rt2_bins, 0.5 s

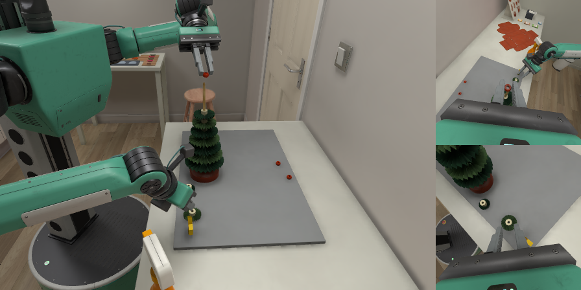R 600 -210 84, 14 51 -85, 97 -26 0, 26. L 575 7 360, 44 -62 -65, -81 -58 0, 16. Base. Camera 829 -668 591, -25 80 -55, 95 32 2

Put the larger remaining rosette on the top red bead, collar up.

0 128 128 128 128 128 128 194 126 125 126 129 128 127 220 128 128 128
